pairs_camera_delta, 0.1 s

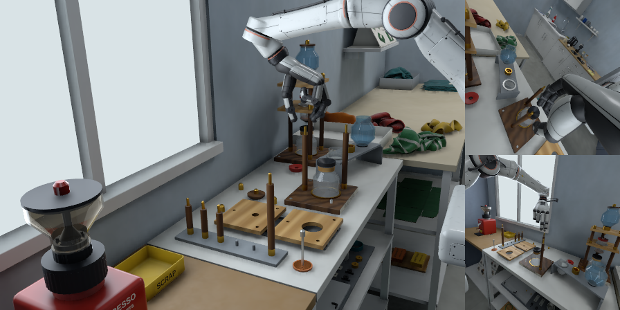R 222 -122 1365, 4 95 31, 100 -5 2, 40, tips 20 36 176, 33 97 178, 8 97 178, -14 59 86, -31 57 79. Base. Camera 593, -5 -95 -31

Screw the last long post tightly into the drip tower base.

position x=-14 y=-22 z=-42 rotation rx=-0.3 ry=-14.6 rz=-5.2 grip=+1 thumb thumb_x=+1 thumb_y=+0 thumb_z=+0 index index_x=+0 index_y=+1 index_z=-1 middle middle_x=+1 middle_y=+1 middle_z=+0 ring ring_x=+0 ring_y=+1 ring_z=+5 little little_x=+0 little_y=+0 little_z=+3 | base forward=+0 left=+0 turn_left=+0.0
